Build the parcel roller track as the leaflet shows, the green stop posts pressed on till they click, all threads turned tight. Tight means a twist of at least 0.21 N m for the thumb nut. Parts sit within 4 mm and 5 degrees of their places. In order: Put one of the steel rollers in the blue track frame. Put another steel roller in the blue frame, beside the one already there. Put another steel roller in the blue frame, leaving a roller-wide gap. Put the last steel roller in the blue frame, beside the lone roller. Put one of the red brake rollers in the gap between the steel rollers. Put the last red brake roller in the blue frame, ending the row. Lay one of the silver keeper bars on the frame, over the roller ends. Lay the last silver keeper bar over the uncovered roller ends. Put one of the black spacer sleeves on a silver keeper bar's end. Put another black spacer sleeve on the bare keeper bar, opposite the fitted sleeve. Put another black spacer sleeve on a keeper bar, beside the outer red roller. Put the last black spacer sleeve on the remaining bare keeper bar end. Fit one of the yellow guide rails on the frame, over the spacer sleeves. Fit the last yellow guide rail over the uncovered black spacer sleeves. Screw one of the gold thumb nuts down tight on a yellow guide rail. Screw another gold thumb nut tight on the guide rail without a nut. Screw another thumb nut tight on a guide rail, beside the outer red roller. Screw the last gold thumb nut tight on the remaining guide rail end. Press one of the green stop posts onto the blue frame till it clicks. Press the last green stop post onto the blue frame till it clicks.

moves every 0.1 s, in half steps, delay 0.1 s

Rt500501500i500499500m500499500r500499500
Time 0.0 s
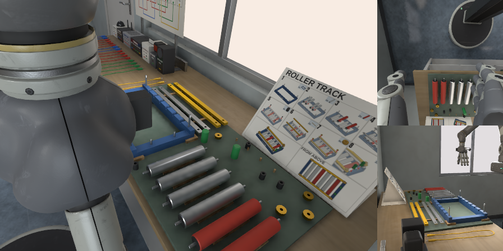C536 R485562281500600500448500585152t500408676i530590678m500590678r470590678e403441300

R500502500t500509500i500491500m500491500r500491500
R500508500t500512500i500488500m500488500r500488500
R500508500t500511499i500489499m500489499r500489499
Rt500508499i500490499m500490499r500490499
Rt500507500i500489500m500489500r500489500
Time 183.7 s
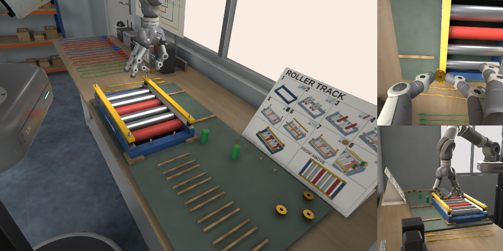C536 R469597486500600500420499441021t500476676i530596676m500521678r470602674e471491394

R475522524502490499500
R491526508
R500520500
hold
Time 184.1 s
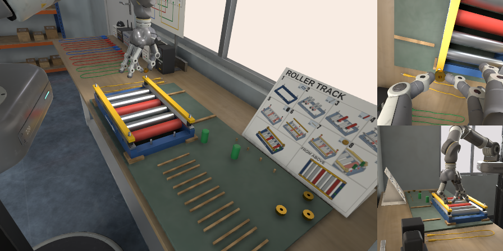C536 R462601492500600500427500432021t500476676i530596676m500521678r470602674e466496400

hold
hold
hold
R498500501
R498502501
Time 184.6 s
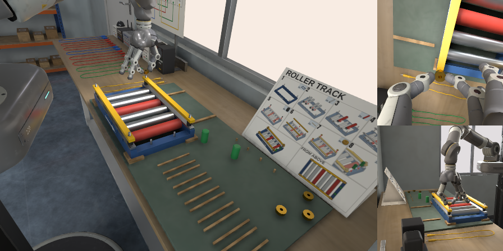C536 R462602492500600500426500432021t500476676i530596676m500521678r470602674e466497400

R500504503
R501506502501500502500
R500508500
R500508500
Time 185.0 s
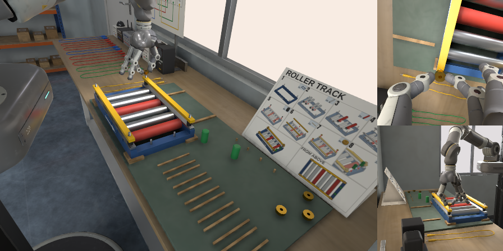C536 R462603493500600500426500432021t500476676i530596676m500521678r470602674e466497400

R500510500
R500510500
R500510500
R500508500
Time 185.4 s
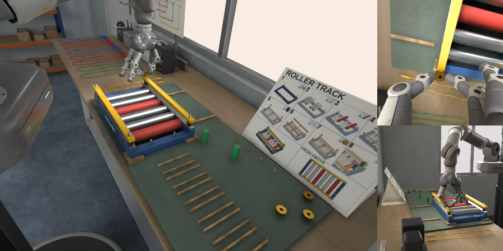C536 R462605493500600500426500432021t500476676i530596676m500521678r470602674e467499401

hold
hold
R500502500500518500500
R500502500500542500500
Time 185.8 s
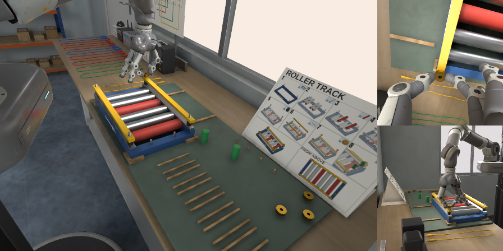C536 R462606492500600501426500432021t500476676i530596676m500521678r470602674e467499401

R500504500500572500500e472480511
R500504500500594500500e447464518
R500502500500602500500e442464521
R501502502500604500500
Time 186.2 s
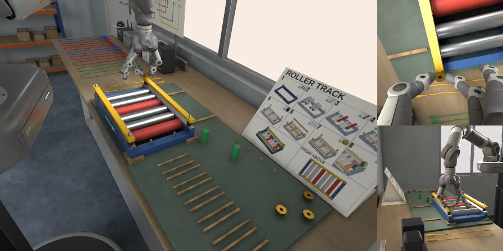C536 R462606493500600501405500467021t500476675i530596676m500521677r470602674e461495403

R500502500500602500500
R502500499500600500500
R502502499500602500500
R500502500500602500500
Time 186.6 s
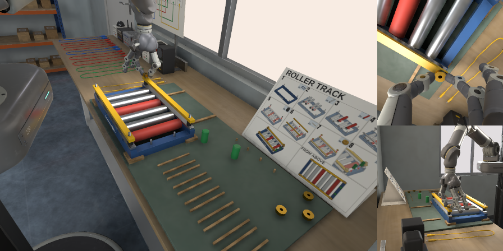C536 R463606493500600501415500553021t500477675i530596676m500521677r470602674e454491405

R502500499500602500500
R502502499500604500500
R502502499500604500500
R502500499500606500500
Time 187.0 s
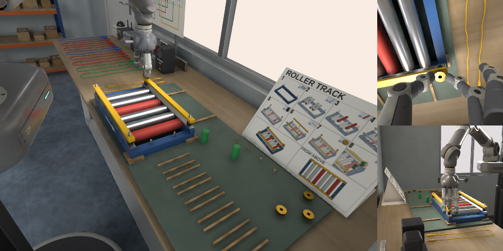C536 R463606492501600500479500598021t500476675i530596676m500521677r470602674e448490407

R502502499500606500500
R500502500500606500500
R499500498500606500500
R499500498500604500500
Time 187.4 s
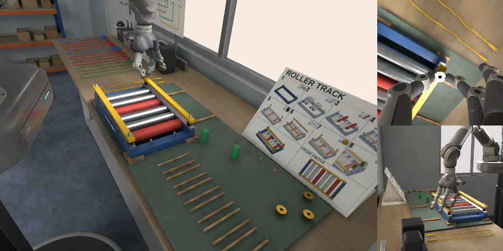C536 R463606492500600499557500582021t500476675i530596676m500520677r470602674e443489409

R500502500500604500500
R500500500500606500500
R499500498500606500500
R499502498502606499500
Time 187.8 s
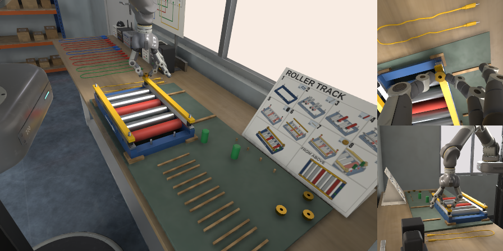C536 R463606492500600499599501515021t500476675i530596676m500521677r470602674e437489410

R500500500502606499500
R500500500500606500500
R500500500500606500500
R500500500500606500500
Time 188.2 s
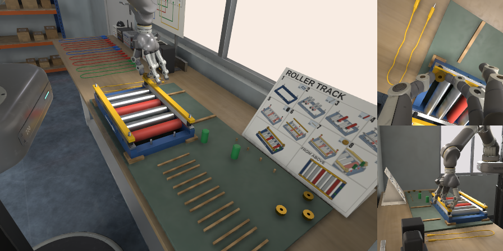C536 R462606492499600500578501438021t500476675i530596676m500521677r470602674e431489412

R500500500500604500500
R500500500500602500500
R500500500499572498500
R500500500499530498500
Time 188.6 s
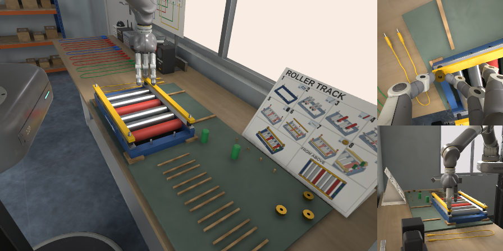C536 R462606492499600500518501402021t500476675i530596676m500521677r470602674e424490414

hold
hold
Rt500509497i500499500m500487496r500504498
R502500499500496500500t500502499i500499500m500497499r500501499
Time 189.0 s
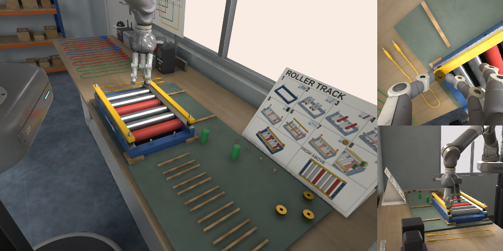C536 R462606492500600500495500400021t500476675i530596676m500521677r470602674e422491414

Rt500499500i500501500m500501500r500499500
R502500499500494500500t500498500i500501500m500502500r500499501
R502500499500478500500t500497500m500503500
R502500499500458500500t500497500
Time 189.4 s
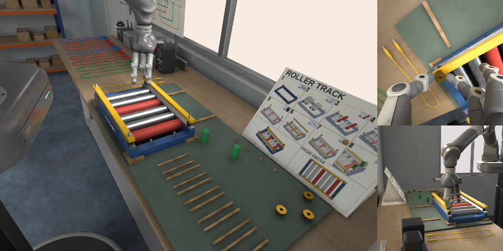C536 R462606492500600500498500400025t500475676i530596676m500523678r470602674e423491414

R501500502500430500500t500497500i500505497m500502500r500503498
R498500501500406500500r500504498
R500498500500398500500t500499500i500514492m500501500r500511493
R502498499500396500500i500515491m500501500r500514490
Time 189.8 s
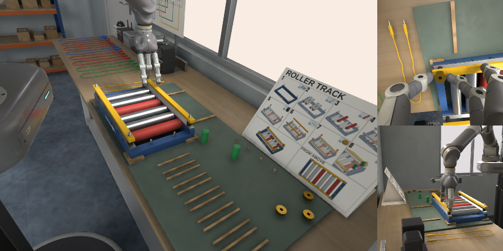C536 R463607492500600500548500412031t500471676i530599674m500525678r470605672e427490413

R500498500500396500500i500515490m500501500
R500500500500396500500i500513491m500501500r500506495
R500500500500396500500i500510493r500505495
R499500498498394501500i500507495r500507494
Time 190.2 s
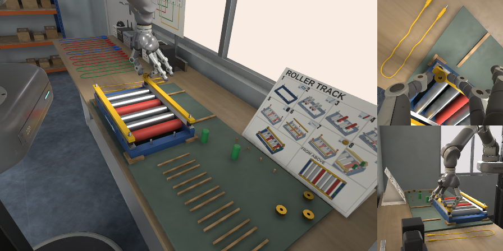C536 R463606492501600500597499474032t500471676i530617663m500526678r470617664e433489411

R502500499498394501500r500507494
R502500499501396502500
R499500498501396502500
R499498498500396500500i500501499r500501499
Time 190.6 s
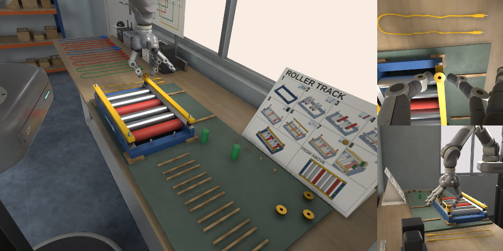C536 R463607492500600500585500553032t500471676i530624658m500527678r470624658e440488409

R500498500500396500500
R500500500500396500500
R502500499500396500500
R500500500500396500500
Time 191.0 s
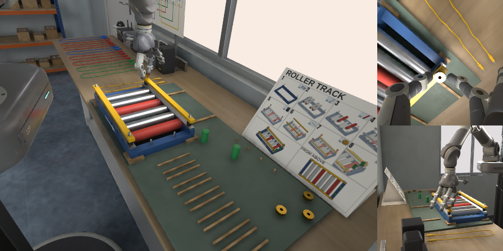C536 R463606492500600500530500595032t500471676i530625657m500527678r470625657e446489407

R500500500499396498500
R500500500499396498500
R500500500500398500500
R502500499500400500500
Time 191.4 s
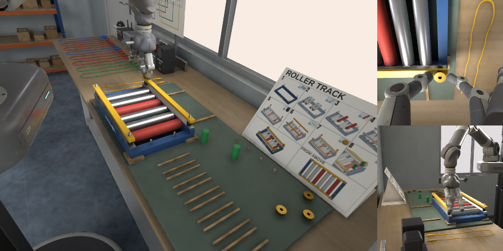C536 R462607492500600500442500582032t500471676i530625657m500527678r470625657e451490406

R500500500500402500500
R500500500500402500500
R500500500500400500500
R502500499500400500500
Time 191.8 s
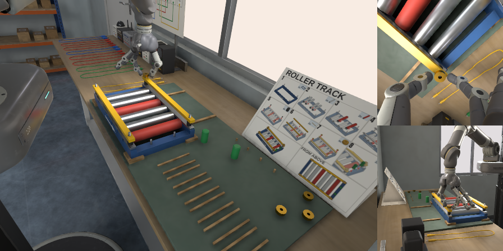C536 R463607492500600500402500518032t500471676i530625657m500527678r470625657e455492404

R500498500500400500500
R499500498499402498500e523516493
R497502500499400498500e544534487
R500502500500398500500e558548482
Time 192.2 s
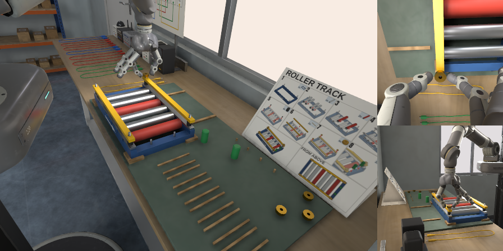C536 R462606492500600500417500444032t500471676i530625657m500527678r470625657e460494403

R503498500500424500500e544538484
R502498499500468500500
hold
R498500501
